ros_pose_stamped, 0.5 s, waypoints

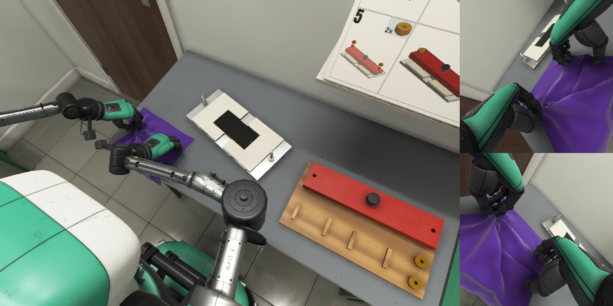R 422 197 22, 2 -3 -100, 99 10 2, 52, tips 15 13 124, 21 81 125, 4 80 126, -13 80 122, -28 83 109. L 453 354 30, 3 3 -100, -85 52 -1, 0, tips 16 -41 122, 20 -56 125, 4 -55 125, -12 -50 122, -27 -52 109. Base. Camera 250 -245 783, 33 31 -89, 52 -85 -10
right_pose: {position: {x: 0.4222, y: 0.1970, z: 0.0220}, orientation: {x: 0.671, y: 0.741, z: -0.005, w: 0.019}}
right_gripper: {position: 0.0520}
right_thumb: {thumb_x: 0.0147, thumb_y: 0.0133, thumb_z: 0.1244}
right_index: {index_x: 0.0213, index_y: 0.0806, index_z: 0.1254}
right_middle: {middle_x: 0.0042, middle_y: 0.0800, middle_z: 0.1257}
right_ring: {ring_x: -0.0127, ring_y: 0.0804, ring_z: 0.1219}
right_little: {little_x: -0.0277, little_y: 0.0826, little_z: 0.1090}
left_pose: {position: {x: 0.4535, y: 0.3536, z: 0.0304}, orientation: {x: -0.488, y: 0.872, z: 0.005, w: 0.022}}
left_gripper: {position: 0.0000}
left_thumb: {thumb_x: 0.0158, thumb_y: -0.0415, thumb_z: 0.1225}
left_index: {index_x: 0.0204, index_y: -0.0561, index_z: 0.1254}
left_middle: {middle_x: 0.0043, middle_y: -0.0551, middle_z: 0.1251}
left_ring: {ring_x: -0.0124, ring_y: -0.0499, ring_z: 0.1217}
left_little: {little_x: -0.0271, little_y: -0.0518, little_z: 0.1095}
base: {forward: 0.0000, left: 0.0000, turn_left: 0.000}

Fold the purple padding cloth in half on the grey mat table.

right_pose: {position: {x: 0.4230, y: 0.1973, z: 0.0160}, orientation: {x: 0.673, y: 0.740, z: -0.008, w: 0.012}}
right_gripper: {position: 0.0516}
right_thumb: {thumb_x: 0.0148, thumb_y: 0.0136, thumb_z: 0.1244}
right_middle: {middle_x: 0.0039, middle_y: 0.0800, middle_z: 0.1257}
right_ring: {ring_x: -0.0128, ring_y: 0.0805, ring_z: 0.1218}
right_little: {little_x: -0.0279, little_y: 0.0820, little_z: 0.1095}
left_pose: {position: {x: 0.4534, y: 0.3535, z: 0.0303}, orientation: {x: -0.488, y: 0.872, z: 0.005, w: 0.022}}
left_thumb: {thumb_x: 0.0169, thumb_y: -0.0555, thumb_z: 0.1165}
left_index: {index_x: 0.0203, index_y: -0.0460, index_z: 0.1214}
left_middle: {middle_x: 0.0041, middle_y: -0.0497, middle_z: 0.1228}
left_ring: {ring_x: -0.0125, ring_y: -0.0505, ring_z: 0.1217}
left_little: {little_x: -0.0270, little_y: -0.0518, little_z: 0.1095}
